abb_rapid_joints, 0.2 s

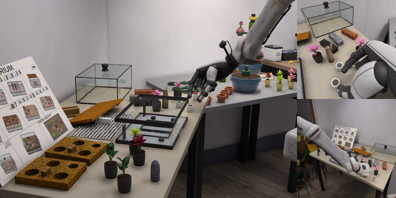R joints 23 43 96 65 41 -72, 728 -82 60, 3 57 -82, 98 -18 -9, 13, tips 21 39 177, 30 95 178, 8 52 100, -13 48 93, -28 48 86. Torso joints 514. Base. Camera -283 1081 526, 71 -63 -30, -66 -75 0
MoveAbsJ [22.9,42.7,96.0,65.0,41.0,-72.3], vmax, fine, tool0;
g_MoveTo 12.7;
Set_thumb [21.0,39.3,176.8];
Set_index [30.3,95.0,177.7];
Set_middle [7.7,51.6,99.7];
Set_ring [-13.2,47.7,92.5];
Set_little [-28.4,48.4,85.7];
Set_torso [513.6];
Set_base [0.0,0.0,0.0];

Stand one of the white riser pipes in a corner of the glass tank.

MoveAbsJ [22.0,43.8,96.8,68.4,39.9,-74.9], vmax, fine, tool0;
g_MoveTo 12.5;
Set_thumb [21.0,39.4,176.7];
Set_middle [7.7,51.6,99.6];
Set_ring [-13.8,47.6,93.1];
Set_little [-27.0,48.6,85.5];
